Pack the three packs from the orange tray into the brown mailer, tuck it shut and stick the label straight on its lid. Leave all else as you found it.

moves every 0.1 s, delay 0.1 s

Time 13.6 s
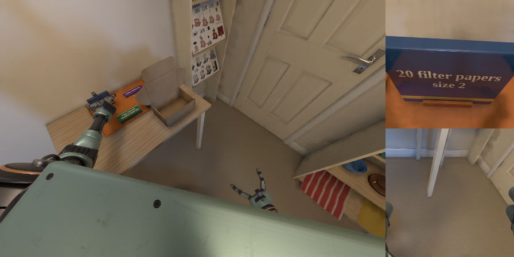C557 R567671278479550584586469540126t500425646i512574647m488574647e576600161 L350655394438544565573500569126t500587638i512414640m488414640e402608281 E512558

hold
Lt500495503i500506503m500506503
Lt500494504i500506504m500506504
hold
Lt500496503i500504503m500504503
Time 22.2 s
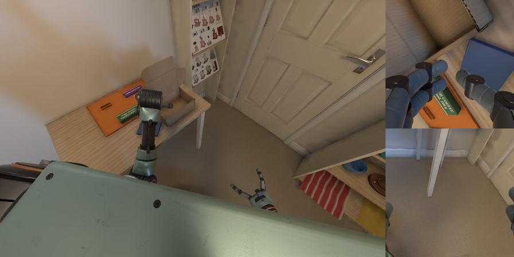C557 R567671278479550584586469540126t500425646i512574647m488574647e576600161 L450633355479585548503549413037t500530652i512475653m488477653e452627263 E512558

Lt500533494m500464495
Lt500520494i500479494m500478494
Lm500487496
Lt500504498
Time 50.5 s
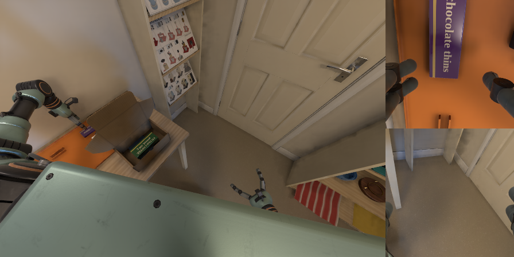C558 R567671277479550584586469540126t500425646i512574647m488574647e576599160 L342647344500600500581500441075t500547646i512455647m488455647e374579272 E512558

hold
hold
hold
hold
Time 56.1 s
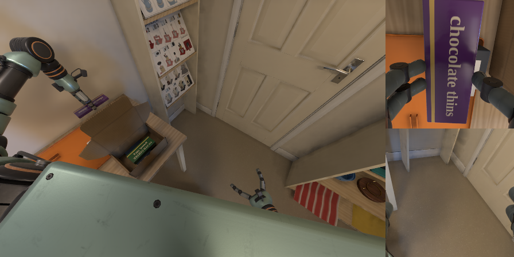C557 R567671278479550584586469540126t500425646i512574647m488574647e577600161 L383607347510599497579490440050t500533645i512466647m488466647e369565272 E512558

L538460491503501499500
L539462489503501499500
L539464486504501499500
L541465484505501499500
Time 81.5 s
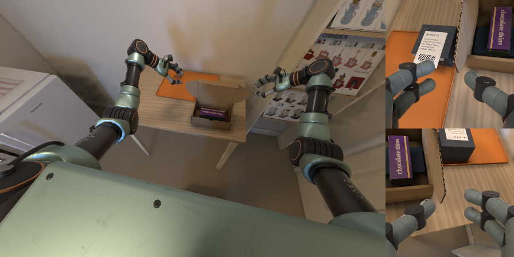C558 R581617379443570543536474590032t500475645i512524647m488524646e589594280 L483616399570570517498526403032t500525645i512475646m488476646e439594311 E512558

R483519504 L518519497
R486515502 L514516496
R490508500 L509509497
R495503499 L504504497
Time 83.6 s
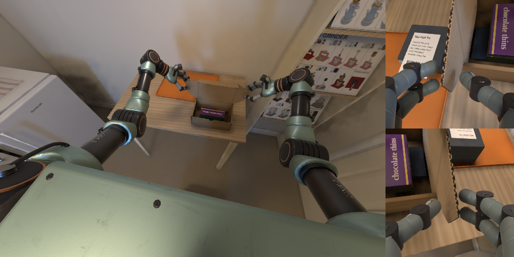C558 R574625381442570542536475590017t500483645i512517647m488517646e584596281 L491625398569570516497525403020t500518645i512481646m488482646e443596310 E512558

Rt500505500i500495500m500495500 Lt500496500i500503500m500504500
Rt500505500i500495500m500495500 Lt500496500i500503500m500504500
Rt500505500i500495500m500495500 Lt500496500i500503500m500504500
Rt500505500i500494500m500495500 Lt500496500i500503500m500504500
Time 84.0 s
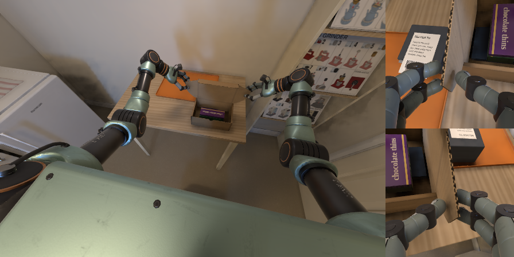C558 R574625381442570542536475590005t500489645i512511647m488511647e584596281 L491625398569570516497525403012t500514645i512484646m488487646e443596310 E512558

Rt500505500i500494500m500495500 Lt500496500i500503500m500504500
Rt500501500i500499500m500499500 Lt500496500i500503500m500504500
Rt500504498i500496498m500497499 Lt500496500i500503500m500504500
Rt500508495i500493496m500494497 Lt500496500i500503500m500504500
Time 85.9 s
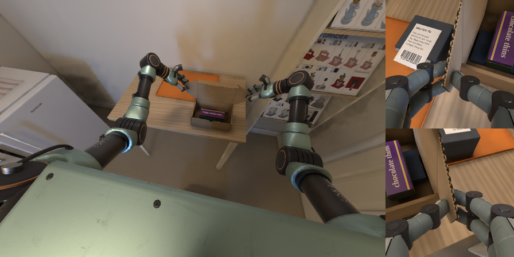C558 R573625377449572547556486582000t500493645i512507646m488509647e582605274 L490625394565572524519514403000t500508644i512493646m488491646e442604303 E512558

R491499491493516506500t500510496i500493498m500490496 L505499487492484497500i500505498m500509497
R489499491494516507500 L507499487492484497500
R487499491494516507500 L508499488492484496500
R486500492494516508500 L509499488492484495500
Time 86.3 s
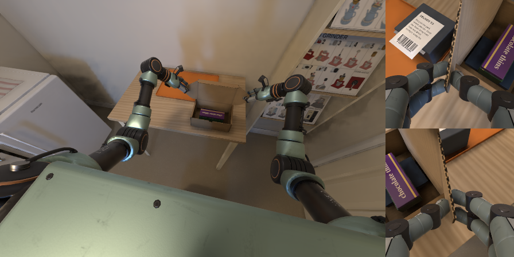C558 R570625373456573552575499566000t500493645i512508647m488509647e578610269 L492625389561573531543502410000t500507644i512492646m488491646e444610297 E512558

R487500494495516508500 L509500489493484495500
R487500495496516508500 L510500490493483495500
R486501496497516508500 L511500490493483494500
R486501497497516508500 L511500491494484493500
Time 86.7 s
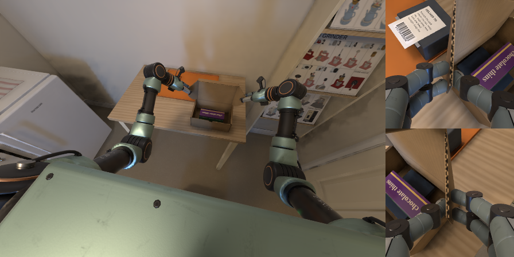C558 R565625371461572557588512546000t500492645i512508647m488508646e572615266 L495625385558572538564489424000t500508645i512492646m488492646e448615291 E512558

R486501497497516509500 L512500492495484493500
R485501498499516509500 L512501493496483493500
R485501499500516508500 L513501494497483493500
R485503498502515507500 L513502493499484492500
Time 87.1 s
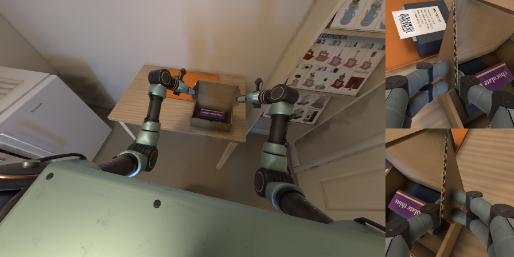C558 R560625370467569564594524523000t500492646i512508647m488507646e564618261 L499625382554570547579478443000t500508645i512492646m488492646e454619284 E512558

R486505496506514507500i500492496m500493497 L512505491503486492500
R488509492511510504500 L507508488509490492500
R490512488515505500500 L503511485514495493500
R493515486517502497500 L500514485517498495500
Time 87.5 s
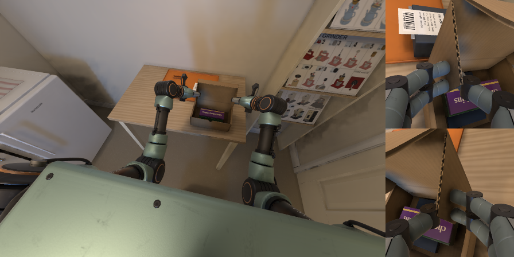C558 R556627368475559577595529509000t500491646i512508646m488508646e553624249 L503627379552559562585472455000t500509645i512492646m488493645e459624268 E512558

R495516487518500496500 L498516486518500496500
R496518488518499496500 L498517488519502497500
R497519489518498495500 L497518489519502498500
R498520490518498494500 L497519490519502498500
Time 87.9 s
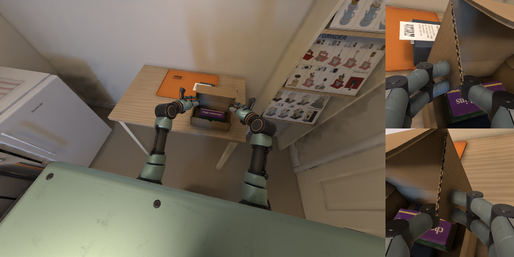C557 R554632363478538590597520515000t500491646i512508646m488508646e549628233 L502633374554538575584481449000t500509645i512492646m488493645e456628252 E512558

R499520491517498494500 L498518491518503498500
R499520492516499494500 L497519493517502499500
R500517494514499495500 L497516495515501499500
R501513496509500496500t500512494i500493498m500494498 L498512497510501499500
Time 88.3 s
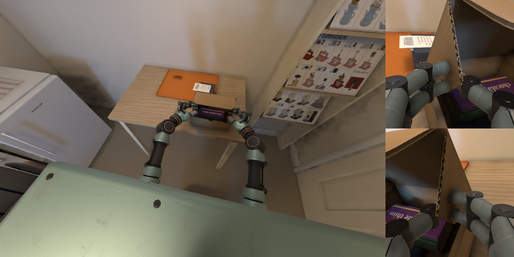C557 R554639360479516596598507520000t500491646i512508646m488508646e550629225 L501639370557517581582493443000t500509645i512492646m488493645e452629245 E512558

R501509498505500497500 L499507499506501500500
L500503499t500489495i500505499m500506497
R500503499 L500501499501500500500
hold
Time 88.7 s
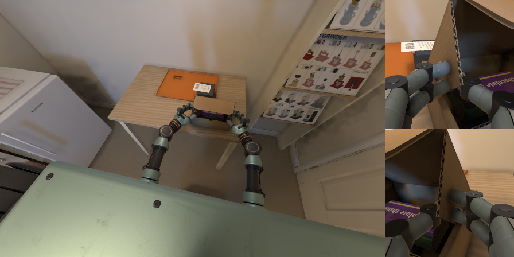C557 R555641359480510597598503520000t500491646i512508646m488508646e550629224 L500642370558510581582497442000t500509645i512492646m488493645e451629245 E512558

hold
R499502498t500510495i500495498m500495498
R499501496t500503499i500498500m500498500
R499501494t500499500i500501500m500501500
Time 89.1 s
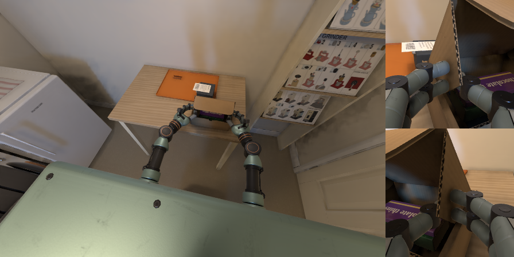C557 R554641358480510597598503520000t500491646i512508647m488508646e550629223 L500642370557510581582497443000t500509645i512492646m488493645e451629244 E512558

R498500491t500498500i500502500m500502500
R496499482t500497500i500503500m500503500
R498496474t500496499i500503499m500504499
R510493473t500488499i500511499m500512500
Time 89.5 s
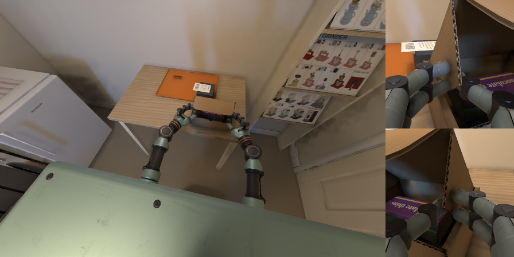C557 R553641351480511597598503520007t500488646i512511647m488511646e549629216 L500642370557510581582497443000t500509645i512492646m488493645e451629244 E512558

R524490477501499500500t500481500i500519500m500520501
R534488484500496498500t500476500i500525501m500526501
R534486492499492496500t500474499i500527500m500528500
R524483503497487494500t500473500i500528500m500529500
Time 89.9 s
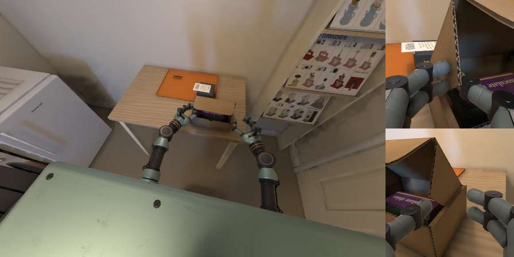C557 R566636344474512596596500527056t500463646i512535647m488537647e567628210 L500642370557510581582497443000t500509645i512492646m488492645e451629245 E512558

R512483511495483492500t500480499i500521499m500519499
R507480515493480489500t500488500
R505476516491479487500
R502474516489479487500i500502500
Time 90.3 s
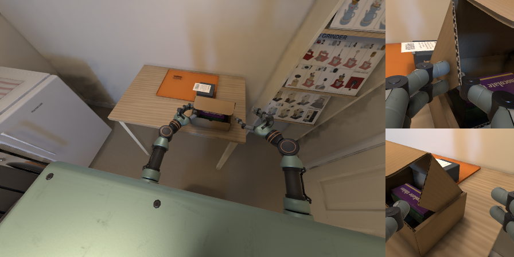C557 R569629350451527583584490553095t500443646i512555646m488555646e586625224 L500642370557510581582497443000t500509645i512492646m488492645e451629245 E512558

R497472515488479488500m500501500
R489472515488479488500
R481475515488480489500
R473479516487480489500
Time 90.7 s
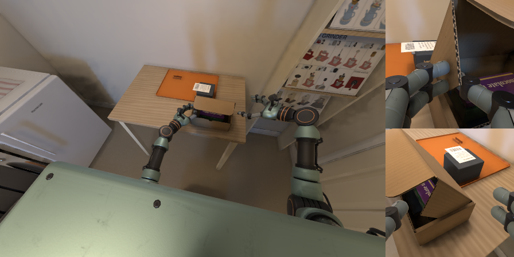C557 R565618356436549559562489578096t500443646i512556647m488556646e588619249 L500642370557510581582497443000t500509645i512492646m488492645e450629244 E512558

R466483517486479488500
R460489516486480487500
R458495514486481487500
R461503510486483487500 Lt500488494i500504499
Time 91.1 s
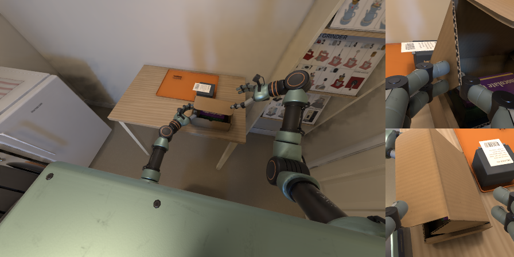C557 R548614363434570526534498594096t500443646i512556647m488556646e572606277 L500642369557510581582497443000t500509645i512492646m488492645e451629244 E512558

R469509506489487489500
R480516503493492493500
R492522502496496496500
R499523503497499499500
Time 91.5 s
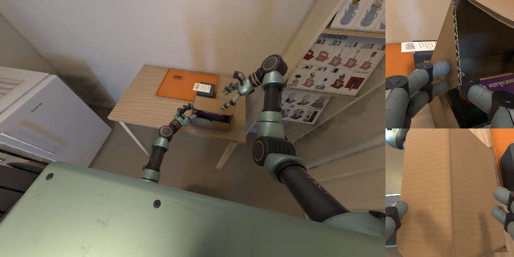C558 R539621364440580508521507598096t500443646i512556647m488556646e564598285 L500642369557510581582497443000t500509645i512492646m488492645e451629244 E512558

R501520503496500501500
R502515503496501501500
R501509502
R500504500499500500500
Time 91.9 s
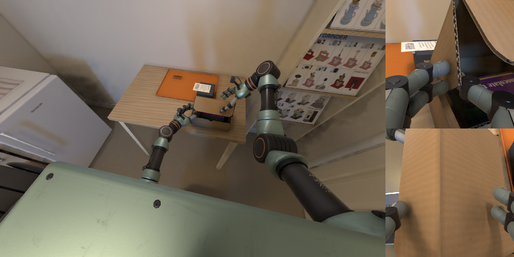C558 R540628366439579504521512597096t500443646i512556647m488556646e564596286 L500642369557510581582497443000t500509645i512492646m488492645e451629244 E512558

R500501499
hold
Rt500500499
Lt500491496i500503499m500505498
R500501499 L500499498t500497499i500501500m500502500
R501502499500501500500t500501500 L499499496t500501500i500499500m500499500
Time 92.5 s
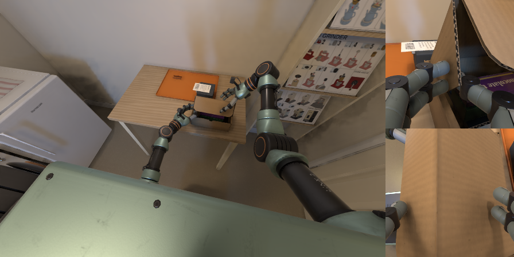C558 R540628366439579503521513597097t500442645i512556647m488556646e564596286 L500642369557510581582497443000t500509645i512492646m488492645e451629244 E512558

R501503498 L499499495t500502500i500498500m500498500
R501502498500501500500 L498498493t500503500i500497500m500497500
R500502498 L496497484t500504500i500496500m500496500
R500503498500501500500t500502501 L492496478t500511500i500489500m500489501
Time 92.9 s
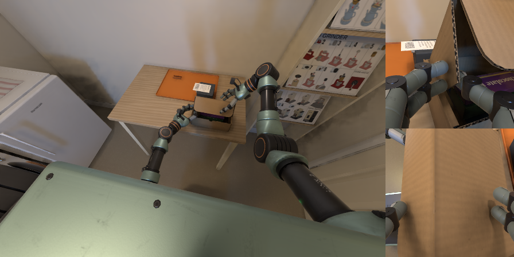C558 R540629366439579503522513597097t500442645i512556647m488556646e565596286 L500642367558510581582497442006t500512646i512489647m488489646e450629240 E512558

R500504498 L482493479m500491501
R501504499501501500500 L471490486
R501509501502501499500 L466487497500503501500m500497500
R501514503504500499500 L469482504500507502500
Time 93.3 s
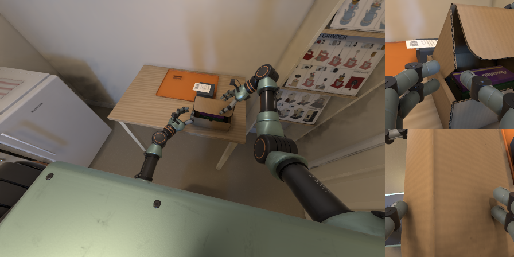C557 R540631366439579504524513596096t500443645i512556647m488556646e565597285 L490639360558510581581497442025t500522646i512480647m488480647e438629235 E512558

R501517505504500499500 L487477508499512503500
R502517506503500499500m500499501 L507474509497517505500
R502515504504500499500 L521471509496520508500
R501514501506500499500 L527470510494521510500
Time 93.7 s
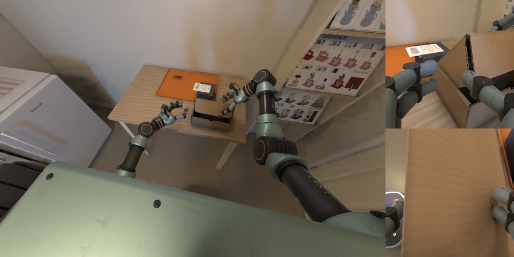C557 R541638368440580508523507597098t500442645i512556647m488557646e565598285 L488629363572516567568500427026t500522646i512479647m488479646e427628249 E512558

R500514498510500498500 L529473511492520512500
R499514496511500497500m500497501 L530481512490518512500
R499512496509500498500m500495501 L534489510488518513500
R500509497505500499500t500504501 L537496507487517514500
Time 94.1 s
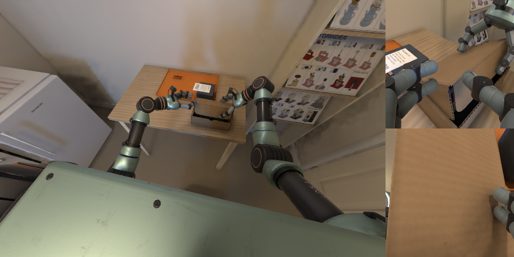C557 R541642368443580521523491597099t500441645i512556647m488559646e563607278 L501620368584537541544499410026t500522646i512479647m488479646e438624274 E512558

Rm500494501 L536503502486516515500
R500505499t500505501m500494501 L533507498486515515500
Rt500504501i500498500m500495501 L525510496489512512500
Rt500507501i500495501m500494501 L517510496492509509500
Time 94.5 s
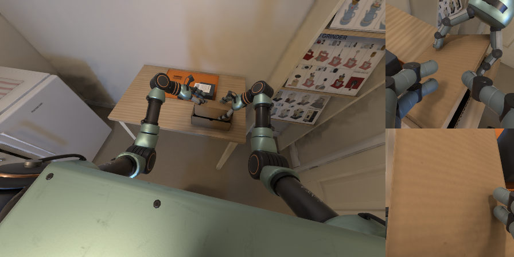C557 R541643368444579524523487596099t500441645i512556647m488559646e562608276 L515622367580559512524487404026t500522646i512479647m488479646e455616289 E512558

L510507496495505506500
L505503498497502504500
L503501499
Rt500504500 L501500500500501500500
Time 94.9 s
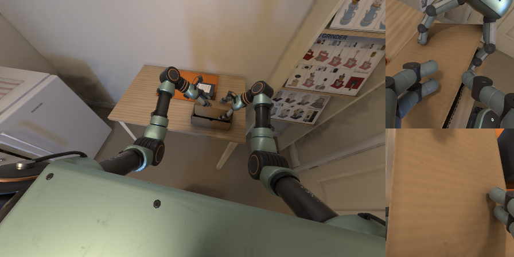C557 R541643368444579524523487596095t500443646i512552647m488559646e562608276 L519625366575566502518482403026t500522646i512479647m488479646e459613292 E512558

hold
Rt500503500 L499499500500500500500
Rt500502500i500501499m500495501 L500499500
Rt500501500i500502499m500496501 L500501499
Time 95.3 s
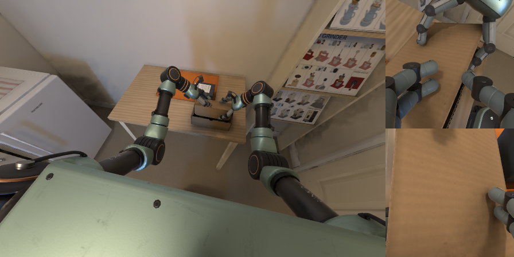C557 R541643368444579524523487596095t500443645i512551647m488559646e562608276 L519625366576565502518482403026t500522646i512479647m488479646e459613292 E512558

Rt500500501i500503499m500497501 L500506497
L500511494
Rt500501500i500502500 L499511494
R500503498m500497501 L499510495
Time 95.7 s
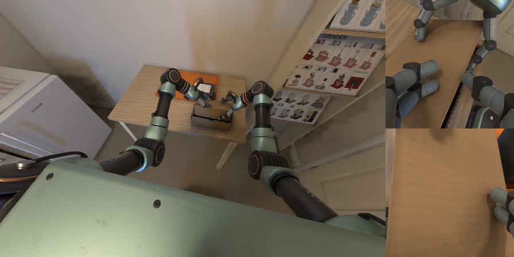C557 R541643368444579524523487596099t500440646i512554646m488559646e562608276 L519628364576565502518482403026t500522646i512479647m488479646e459614289 E512558

R499501496 L499509496
R499498494 L499508495
R498495491t500506501i500498500m500494501 L498509494
R498491488t500508501i500496500m500492501 L498510494m500498501
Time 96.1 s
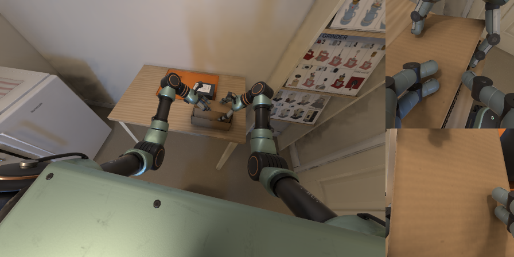C558 R540643365444579523523488597101t500440645i512555647m488560646e561610274 L519632362576565502518482403026t500522646i512479647m488480646e458616286 E512558

R501484488500500501500t500508501m500493501 L498512494
R504479489501500502500t500499500i500503500m500501500 L498515494m500498501
R509476492501500503500m500502500 L498517495
R513475495501500505500 L499516495
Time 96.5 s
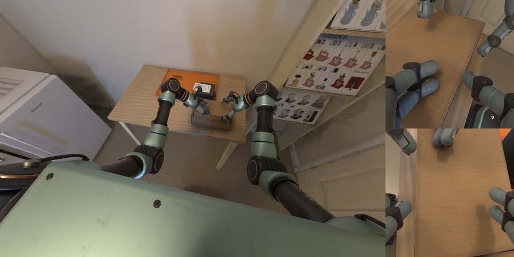C558 R541636361442578524524488596091t500446646i512553647m488554647e563612271 L518637360576565502518482403026t500522646i512479647m488479647e457618283 E512558

R516476498501500506500 L499515496
R517479498501500506500t500499500 L499512498
R514485499501500505500 L500509498
R510491499501499503500 L500506498
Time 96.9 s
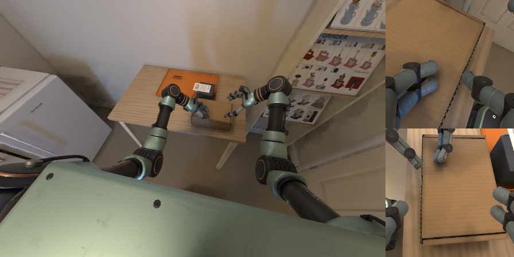C558 R548626360437573525525489596095t500443646i512556647m488555647e571610272 L518643359576565502518482403027t500522646i512479647m488478647e456619282 E512558

R505495499
L499503498
hold
hold
hold
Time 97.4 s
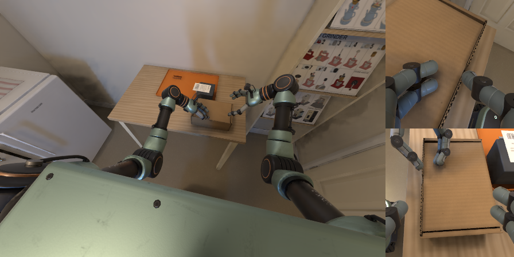C558 R550625360435572525524489596096t500443646i512556647m488555647e572609272 L518644360576565502518483403027t500522646i512479647m488479646e456619282 E512558

hold
R499500500
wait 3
R501497499t500509500i500492500m500493500 L496492499m500500501
R503495499t500512500i500488500m500489500 L492481501500501500500
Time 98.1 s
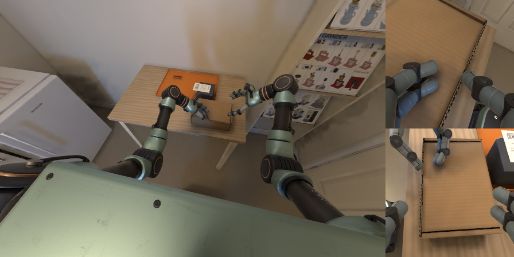C558 R550625361435572525524489596093t500444646i512555647m488554647e572609272 L517643359575566502518482403027t500522646i512479647m488478647e456619282 E512558

R505492498t500511500i500488500m500489500 L489472509506503499500
R506491497t500507500i500488500m500489500 L484471516512504499500m500501500
R507490498i500488500m500489500 L480474523518506499500m500500499
R508489498t500504500i500488500m500489500 L477477528522507499500m500500499
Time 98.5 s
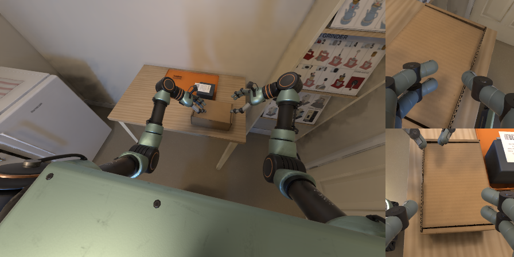C558 R553622360435572525524489596067t500456646i512539647m488540647e575608273 L511632366576564508512498401026t500522646i512479647m488479647e451617287 E512558

R509487498t500506500i500488500m500488500 L475477531524507499500
R510485497t500509500i500488500m500488500 L474476531525508500500
R511485496t500511500i500488500m500487500 L474475530526507500500
R511484496t500512500i500488500m500487500 L474474529527507500500
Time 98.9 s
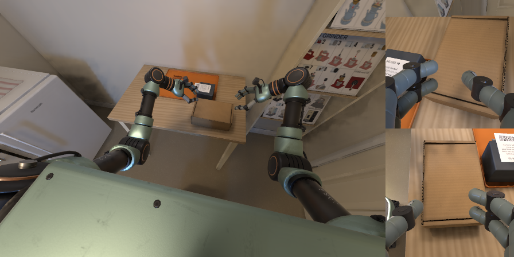C558 R557616359435572525524489596045t500464646i512525647m488527647e579606273 L500622380578558522501535406027t500522646i512479647m488479646e441613293 E512558

R511484497t500512500i500488500m500487500 L474474529526507501500
R511484497t500513500i500488500m500488500 L474474529526506501500
R510485496t500513500i500494500m500493500 L474474528526505501500
R511485496t500513499i500495499m500495499 L474473527527505502500
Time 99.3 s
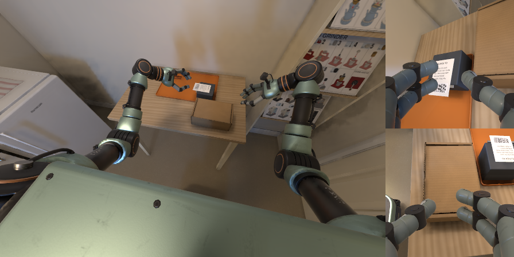C558 R562609358435572525525489596016t500480646i512513647m488513647e583604274 L488611393580548536491568427027t500522646i512479647m488479646e432608298 E512558

R510486496t500504499i500496499m500495499 L474473525527504502500
R510486496t500503500i500498500m500498500 L474472525527504502500
R508487497t500502499i500498499m500497499 L474472525526503503500
R507489497t500507498i500496499m500496498 L474471524526502503500
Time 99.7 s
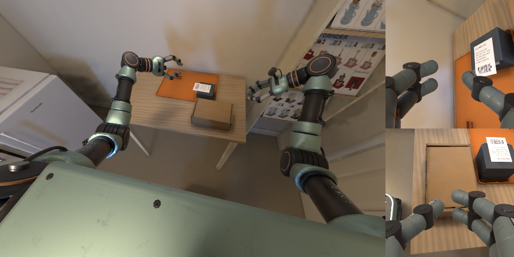C558 R566604357435572525524488596007t500486645i512510646m488510647e587601275 L477599405581535547485590459027t500522646i512479647m488479646e425603302 E512558

R506492497t500501500i500499500m500500499 L475472522526501503500
R505493497t500503499i500497499m500498499 L477474520524500503500
R504494498t500499501i500503501m500503501 L482479515519500502500
R503495498 L487484510514500501500
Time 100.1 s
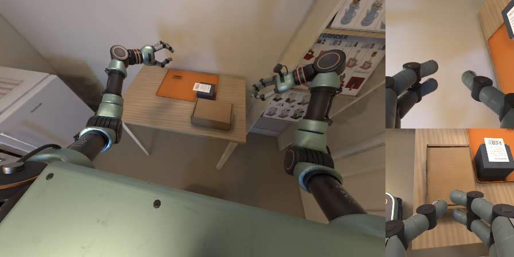C558 R569601357435572525525489596002t500489644i512508646m488508645e589600276 L467588414580521556480598492027t500522646i512479647m488479646e421597305 E512558

R502496498i500503501 L492489506509499501500
R502497498 L496494503505499501500
L498497500
L499498499501500500500
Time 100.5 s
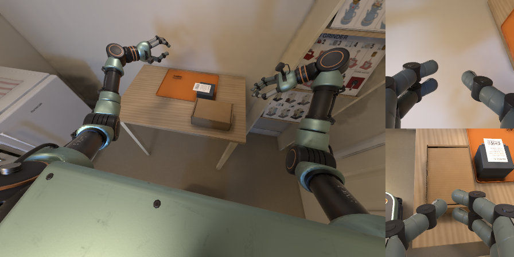C558 R569600356435572525524489596005t500488645i512510646m488510646e590599276 L464585417580516558479598501027t500522646i512479647m488479646e420596305 E512558

hold
hold
L501499498
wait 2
R501499498
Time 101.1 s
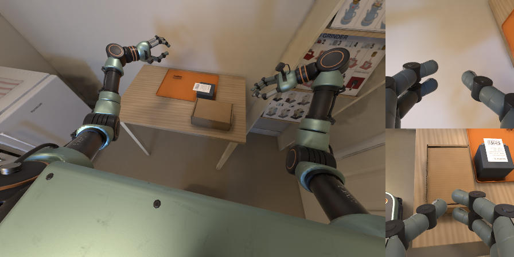C558 R569600356435572525524489596005t500488645i512510646m488510646e590599276 L465585417580516558479598501027t500522646i512479647m488479646e420596305 E512558

hold
hold
hold
B499502495
B497506481
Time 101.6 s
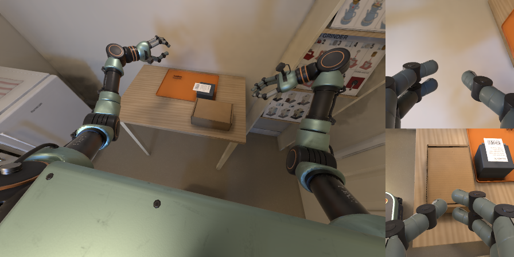C558 R570600356435572525524489596005t500488645i512510646m488510646e590599275 L465585417580516558479598501027t500522646i512479647m488479646e420596305 E512558

B494511463
B492514453
B492515453
R499498498 B494511464
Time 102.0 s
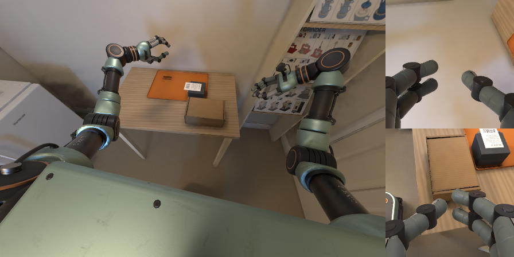C558 R569600356435572525524489596005t500488645i512510646m488510646e590599276 L465585417580516558479598502027t500522646i512479647m488479646e420596306 E512558

B497506480
hold
hold
hold
